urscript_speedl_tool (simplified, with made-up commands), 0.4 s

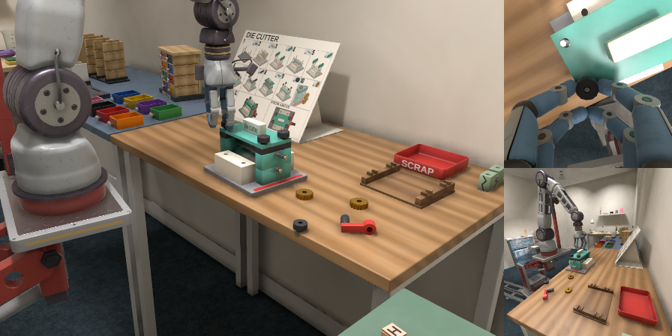R -77 335 1102, 0 100 0, 24 0 -97, 22, tips 19 -20 146, 18 18 147, -18 6 143, -18 -8 143. Base. Camera 1279, 0 38 92, 100 0 0

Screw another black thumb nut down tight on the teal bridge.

speedl(in_tool([0.006, -0.021, 0.000, 0.00, 0.01, 1.26]), a=5)
rq_move(247)
set_thumb([0.000, 0.028, -0.019])
set_index([0.000, -0.037, -0.032])
set_middle([0.000, -0.031, -0.024])
set_ring([0.000, 0.034, -0.026])
set_base([0.000, 0.000, 0.000])
